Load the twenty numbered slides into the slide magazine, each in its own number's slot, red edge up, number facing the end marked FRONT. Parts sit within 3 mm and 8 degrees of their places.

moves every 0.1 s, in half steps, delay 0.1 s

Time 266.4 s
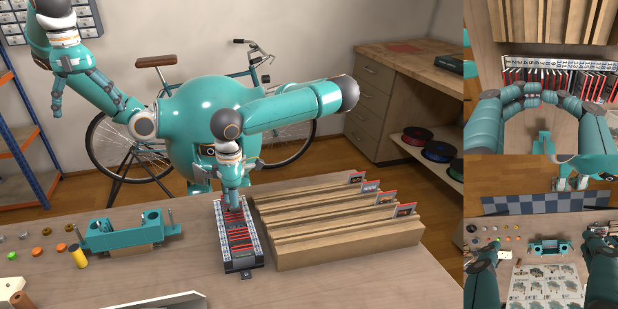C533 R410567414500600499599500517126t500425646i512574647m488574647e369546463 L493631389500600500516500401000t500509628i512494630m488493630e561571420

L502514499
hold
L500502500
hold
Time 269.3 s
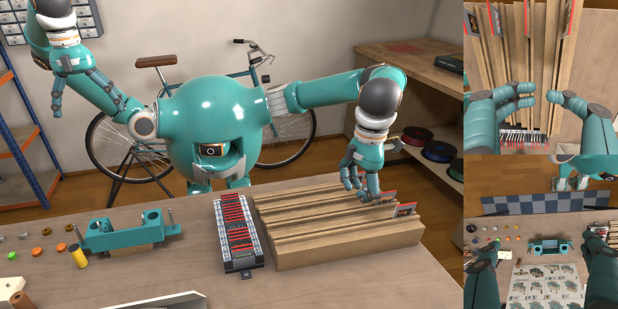C533 R410567414500600499599500517126t500425646i512574647m488574647e369546463 L568615377500600500516500401014t500516629i512485630m488485630e596574444

L595508485e509506511
L582510485e505510503
L557514490e504508502
L532512494
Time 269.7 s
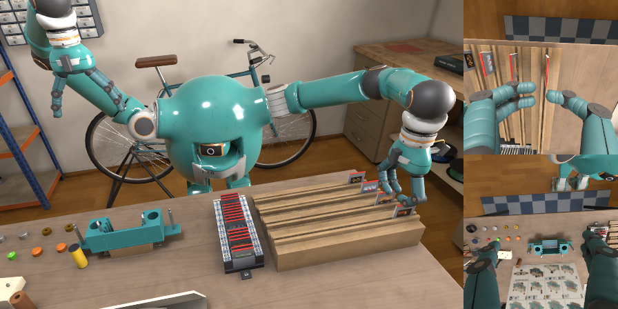C533 R410567414500600499599500517126t500425646i512574647m488574647e369546463 L588617374500600501516501401014t500516629i512485630m488485630e598576446

L511510498
L502508499
L500504500
L500502500498500501500
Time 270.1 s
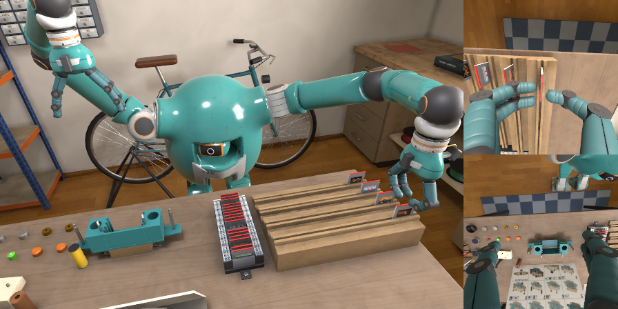C533 R410567414500600499599500517126t500425646i512574647m488574647e369546463 L592619374500600501516501401014t500516629i512485630m488485630e598577446

hold
hold
hold
hold
L497512500t500496500i500504500m500504500
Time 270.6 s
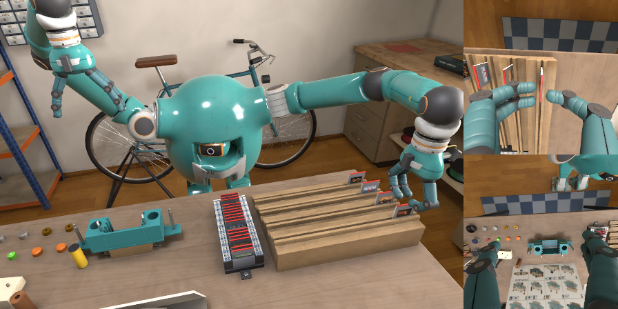C533 R410567414500600499599500517126t500425646i512574647m488574647e369546463 L593619374500600500516500401014t500516629i512485630m488485630e598577446

L497524500t500495500i500505500
L500522500i500505500m500504500
L500512500t500496500i500505500m500505500
Li500505500
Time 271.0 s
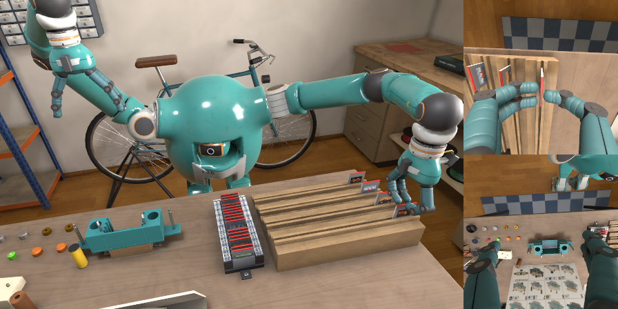C533 R410567414500600499599500517126t500425646i512574647m488574647e369546463 L592623374500600500516500401006t500512629i512489631m488489630e599579447

Lt500497500i500505500m500505500
Lt500501500i500501500m500502500
L500498500t500497498i500503498m500502499
L500486500t500492494i500506495m500505496
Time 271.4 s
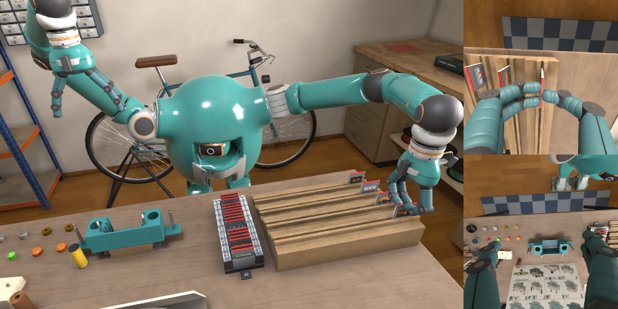C533 R410567414500600499599500517126t500425646i512574647m488574647e369546463 L592623374500600500516500401000t500510629i512493631m488493631e599579447

L496472498t500489492i500508494m500508494
L478466495t500490494
L454470495i500509496m500508496
L425478493
